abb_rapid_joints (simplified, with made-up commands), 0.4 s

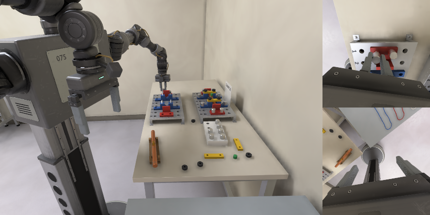R joints 119 27 -82 138 -84 33 -155, 352 -159 390, 0 0 -100, 0 -100 0, 110. L joints 67 108 -117 73 -44 20 -19, 70 803 89, 0 0 -100, 99 17 0, 23. Torso joints 859. Camera 680 -471 611, -40 81 -43, 90 42 -6
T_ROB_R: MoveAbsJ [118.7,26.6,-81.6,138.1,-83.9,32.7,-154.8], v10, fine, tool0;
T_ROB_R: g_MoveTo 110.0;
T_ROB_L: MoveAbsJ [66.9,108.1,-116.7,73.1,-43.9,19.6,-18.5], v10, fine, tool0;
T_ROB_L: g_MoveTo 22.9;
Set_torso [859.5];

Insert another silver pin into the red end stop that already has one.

T_ROB_R: MoveAbsJ [118.7,26.7,-81.6,138.1,-83.9,32.7,-154.8], v10, fine, tool0;
T_ROB_L: MoveAbsJ [67.9,107.0,-119.8,72.4,-41.5,19.8,-17.5], v40, fine, tool0;
T_ROB_L: g_MoveTo 0.0;
